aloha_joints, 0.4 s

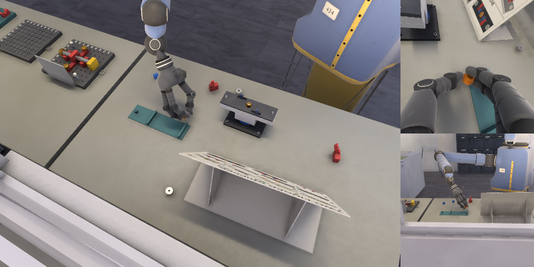R joints 106 55 -110 108 -43 23 141, 783 -165 904, 11 63 -77, 96 12 24, 11, tips 0 -20 176, 15 5 176, -15 22 178. Torso joints 554. Base. Camera 1088 376 1746, -29 -44 -85, -77 63 -6
[1.853, 0.953, -1.914, 1.883, -0.751, 0.395, 2.454, 0.07, 0.000, -0.020, 0.176, 0.015, 0.005, 0.176, -0.015, 0.022, 0.178, 0.554, 0.000, 0.000, 0.000]

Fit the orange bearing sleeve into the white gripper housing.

[1.991, 0.808, -2.014, 1.849, -0.993, 0.425, 2.339, 0.00, 0.000, -0.016, 0.174, 0.015, 0.005, 0.176, -0.015, 0.015, 0.176, 0.553, 0.000, 0.000, 0.001]
